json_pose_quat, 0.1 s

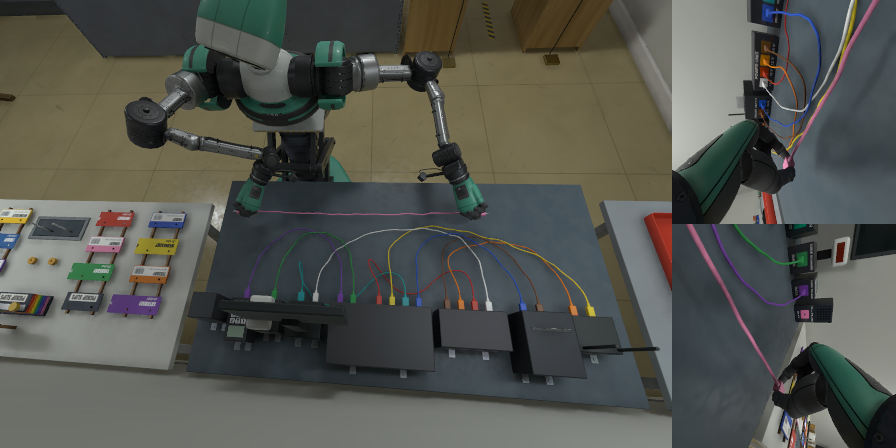R 438 -97 55, 3 -70 -72, 100 5 0, 5, tips 15 32 124, 16 59 126, 7 45 64, -10 42 57, -21 41 52. L 422 673 56, 2 70 -72, -100 2 0, 4, tips 15 -33 124, 16 -59 125, 7 -44 64, -10 -42 57, -22 -42 51. Base. Camera 876 330 939, -41 -11 -91, -7 99 -8
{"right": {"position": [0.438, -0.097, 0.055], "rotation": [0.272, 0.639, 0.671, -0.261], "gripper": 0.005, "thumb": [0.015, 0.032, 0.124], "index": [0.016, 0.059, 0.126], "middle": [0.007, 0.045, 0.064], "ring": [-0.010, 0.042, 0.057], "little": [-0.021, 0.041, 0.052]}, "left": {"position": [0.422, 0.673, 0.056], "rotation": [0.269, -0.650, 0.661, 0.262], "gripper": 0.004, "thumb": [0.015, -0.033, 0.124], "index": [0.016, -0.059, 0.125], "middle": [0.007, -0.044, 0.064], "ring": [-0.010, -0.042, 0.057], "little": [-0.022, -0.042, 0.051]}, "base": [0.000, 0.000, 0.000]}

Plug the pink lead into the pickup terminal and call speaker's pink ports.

{"right": {"position": [0.475, -0.098, 0.071], "rotation": [0.280, 0.615, 0.693, -0.252], "gripper": 0.000, "thumb": [0.016, 0.040, 0.123], "index": [0.017, 0.051, 0.123], "middle": [0.007, 0.045, 0.063], "ring": [-0.010, 0.043, 0.056], "little": [-0.021, 0.041, 0.051]}, "left": {"position": [0.459, 0.669, 0.071], "rotation": [0.278, -0.627, 0.683, 0.252], "gripper": 0.000, "thumb": [0.016, -0.041, 0.121], "index": [0.016, -0.051, 0.123], "ring": [-0.011, -0.043, 0.056], "little": [-0.021, -0.041, 0.052]}}
